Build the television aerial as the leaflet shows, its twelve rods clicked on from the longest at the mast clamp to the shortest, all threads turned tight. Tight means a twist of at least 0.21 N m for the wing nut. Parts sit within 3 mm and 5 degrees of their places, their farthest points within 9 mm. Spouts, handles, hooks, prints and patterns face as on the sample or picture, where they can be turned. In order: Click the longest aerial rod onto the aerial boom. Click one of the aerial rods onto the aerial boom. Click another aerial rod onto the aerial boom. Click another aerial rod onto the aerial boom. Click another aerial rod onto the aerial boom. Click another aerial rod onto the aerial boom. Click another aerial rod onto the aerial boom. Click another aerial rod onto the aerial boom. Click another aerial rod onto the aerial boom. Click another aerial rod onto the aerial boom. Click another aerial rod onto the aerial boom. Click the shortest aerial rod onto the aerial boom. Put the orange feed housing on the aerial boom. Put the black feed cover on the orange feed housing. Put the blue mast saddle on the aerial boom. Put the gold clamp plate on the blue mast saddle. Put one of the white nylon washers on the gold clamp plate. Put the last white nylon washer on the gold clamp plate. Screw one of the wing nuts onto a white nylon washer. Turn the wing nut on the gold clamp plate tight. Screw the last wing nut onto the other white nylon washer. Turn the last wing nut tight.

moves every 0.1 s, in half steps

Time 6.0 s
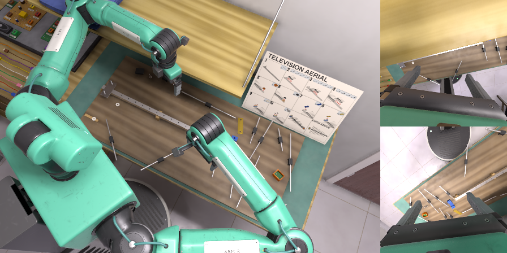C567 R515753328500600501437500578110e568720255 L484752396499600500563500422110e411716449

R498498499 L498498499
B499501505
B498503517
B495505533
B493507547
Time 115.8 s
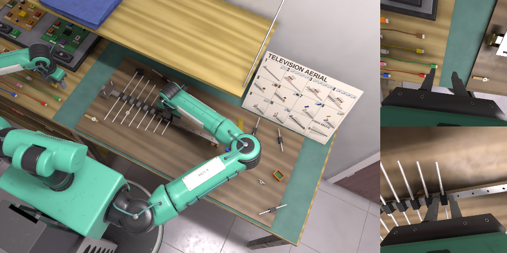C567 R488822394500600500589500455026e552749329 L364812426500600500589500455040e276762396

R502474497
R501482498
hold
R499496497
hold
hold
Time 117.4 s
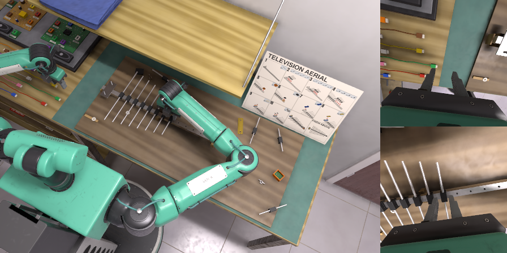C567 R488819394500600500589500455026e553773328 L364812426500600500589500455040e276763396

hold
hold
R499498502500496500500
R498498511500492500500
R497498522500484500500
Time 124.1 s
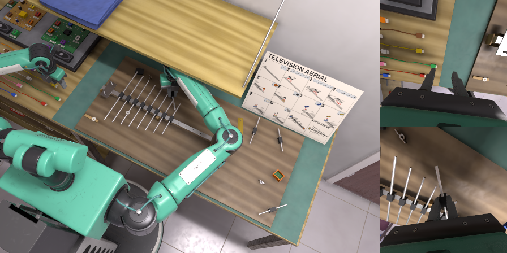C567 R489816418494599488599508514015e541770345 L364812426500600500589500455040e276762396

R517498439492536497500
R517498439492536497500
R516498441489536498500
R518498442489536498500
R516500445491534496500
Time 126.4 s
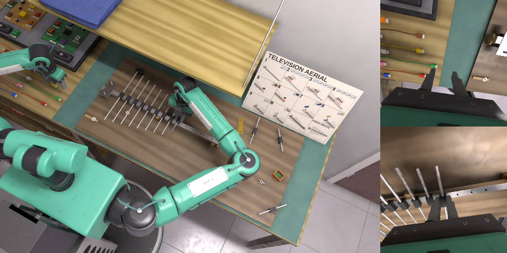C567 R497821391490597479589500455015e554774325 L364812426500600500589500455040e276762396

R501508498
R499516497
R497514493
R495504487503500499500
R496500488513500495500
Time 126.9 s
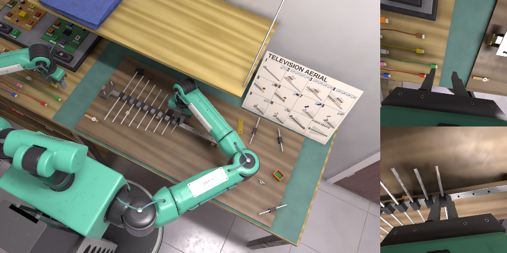C567 R496824390490597480589500455015e554775325 L364812426500600500589500455040e276762396

R498500492522500489500
R499502494526500486500
R501504496525500488500
R501512498515500493500
R501520498
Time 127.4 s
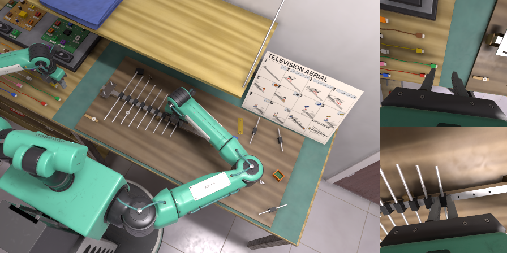C567 R496825389500600500589500455015e557774319 L364812426500600500589500455040e276762396

R500524500
R501530498500500500500
R501530498
hold
R501518498
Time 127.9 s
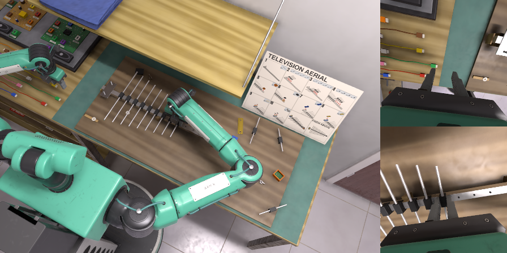C567 R496825389500600500589500455015e557775319 L364812425500600500589500455040e276762396

R501506498
R501496498
R501490498
R501488498
hold
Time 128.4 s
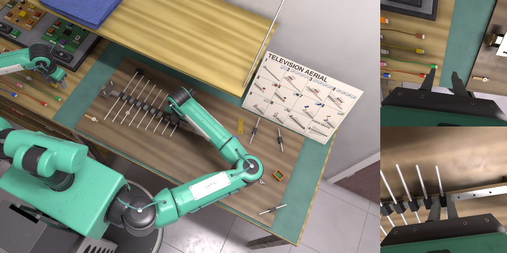C567 R496824390500600499589499455015e557774320 L364812426500600500589500455040e276762396

hold
hold
R498502499
R499506497502500501511
R501506498
hold
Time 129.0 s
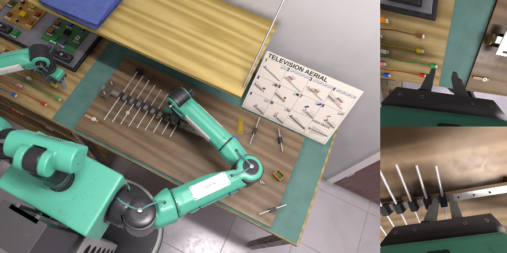C567 R496825390500600500589500455026e557775319 L364812426500600500589500455040e276762396

R499500497
R499498497
R499488497
R505476496
R527466496
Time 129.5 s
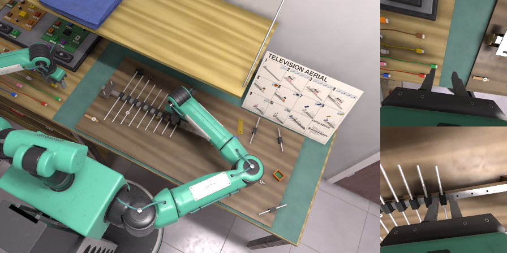C567 R497822389500600500589500455026e557774319 L364812426500600500589500455040e276762396

R554464496500500500506
R582476493500498500500
R603488491e522484443
R613496490500498500500
R611498491500498500500
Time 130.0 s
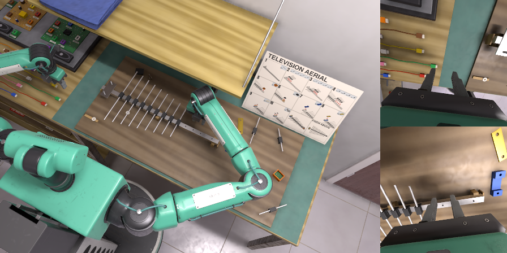C567 R522818388500600500590500457032e562770307 L364812426500600500589500455040e276763396

R609500490500498500500
R611500491500498500500
R611498491500496500500
R609498492
R609500492501498498500
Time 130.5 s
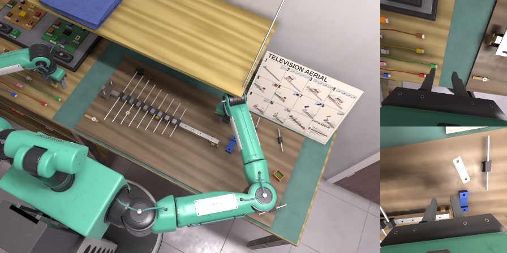C567 R551818386499600499591500459032e565769295 L364812426500600500589500455040e276763396

R609500492501498498500e502494482
R611498491501498498500e502490487
R608500491501498498500
R595506492
R578510495501498498500
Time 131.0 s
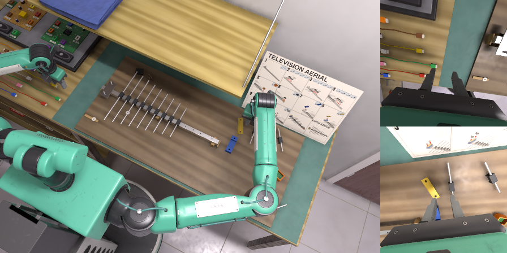C567 R579819384500600500592500460032e565768292 L364812426500600500589500455040e276762396

R549516495
R524518497
R507510497
R501502498
R498498499500500500500
hold
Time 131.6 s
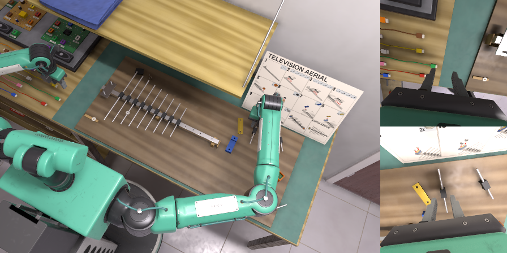C567 R584822384500600500592500461032e565769293 L364812426500600500589500455040e276762396

R498500499
R498506499
R498514499
R499528497
R499538497
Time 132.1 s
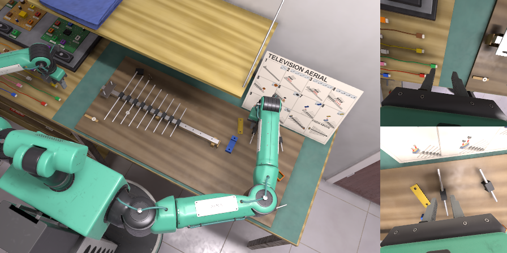C567 R584827384500600500592500461032e565771293 L364812426500600500589500455040e276762396

R498538499
R498532499
R498520499
R499512497
hold
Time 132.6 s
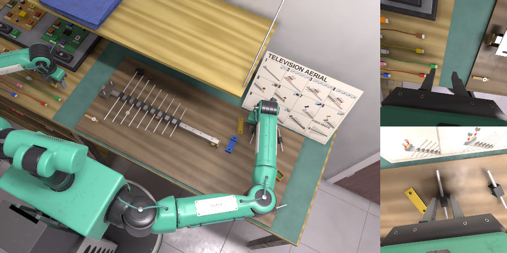C567 R584834384500600500592500461032e565773293 L364812426500600500589500455040e276762396

hold
R498498499500500500468
hold
hold
hold
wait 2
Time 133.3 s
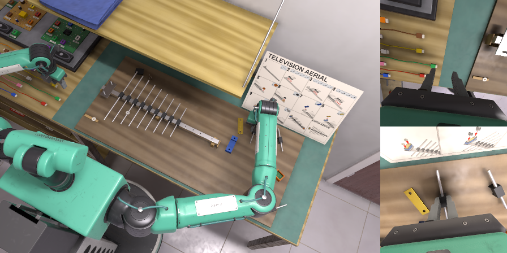C567 R584834384500600500592500461015e565774293 L364812426500600500589500455040e276762396

R501488498
R498474499
R488456499
R472442498497500501500
R442444499496502502500
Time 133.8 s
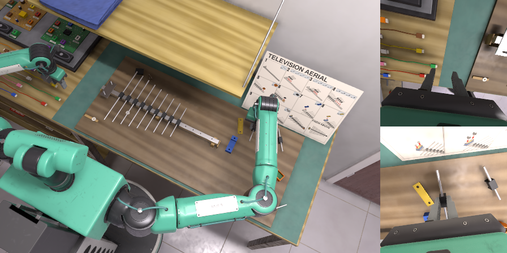C567 R580824384500600499592500461015e565771293 L364812426500600500589500455040e276762396

R414456502492502504500
R398470503492502504500e498488521
R394482503492502504500
R391492500491502506500
R391496500491502506500
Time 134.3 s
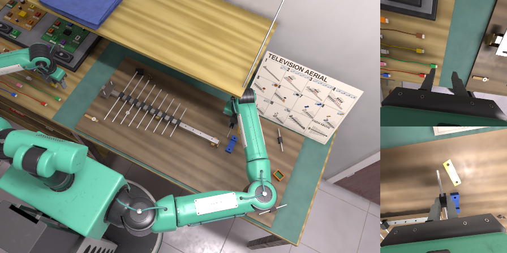C567 R553819385496600492591501459015e565769296 L364812426500600500589500455040e276762396

R392498501489504505500
R392498501491504503500
R391498503492502504500
R394498503492502504500
R402498501492502504500e486504546
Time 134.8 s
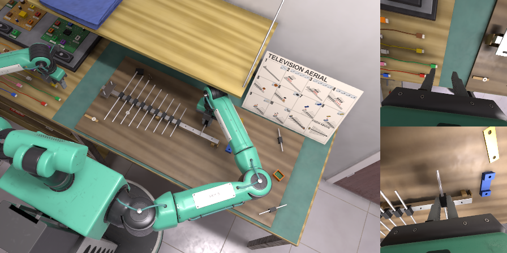C567 R524819386492598484590500456015e562771307 L364812426500600500589500455040e276762396

R411500499492502504500e484498548
R425502500495502504500e486502539
R437504500495502504500
R450504499496502502500
R461508497
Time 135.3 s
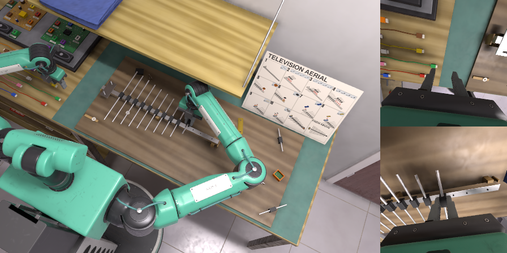C567 R507820387490597479589500455015e558771317 L364812426500600500589500455040e276761396

R477508499499500502500
R491508499
hold
hold
hold
R504510498
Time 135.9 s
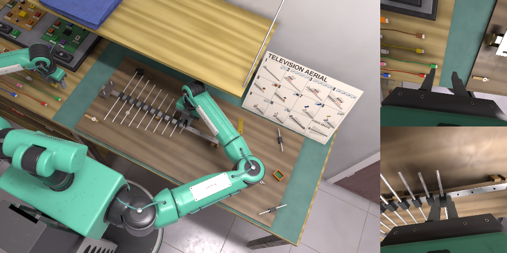C567 R505821387489597479589500455015e558773318 L364812426500600500589500455040e276761396

R504520498
R500516493
R496504488501500498500
R496500488512500493500
R498502492522500489500
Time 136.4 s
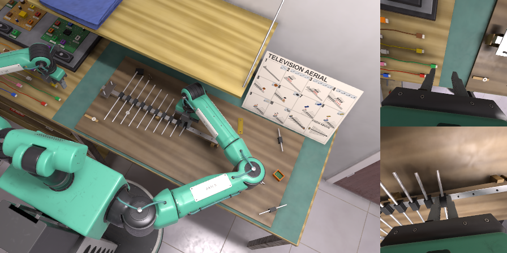C567 R504824385491598482589500455015e558774316 L364812426500600500589500455040e275761396

R501502496529500486500
R501504498526500486500
R500512500516500491500
R502520501
R502524501
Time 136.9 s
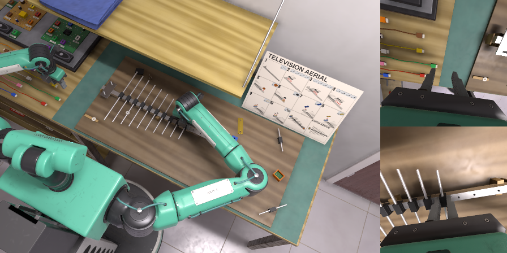C567 R504826385500600500589500455015e560774311 L364812425500600500589500455040e276761396

R503532499
R503532499500500500500
hold
R503520499
R503508499
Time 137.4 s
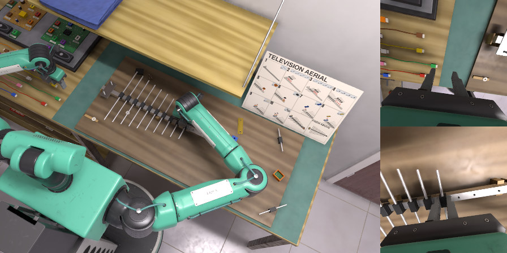C567 R504826385500600500589500455015e560774311 L364812425500600500589500455040e276761396

R503498499
R501492498
R501490498
hold
hold
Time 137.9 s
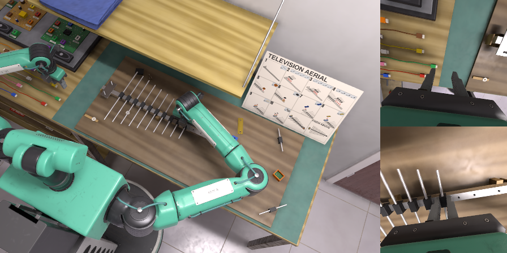C567 R505825385500600500589500455015e560774311 L364812426500600500589500455040e276761396

hold
R500496500
R500498500
R500502500
R500508500502500501511
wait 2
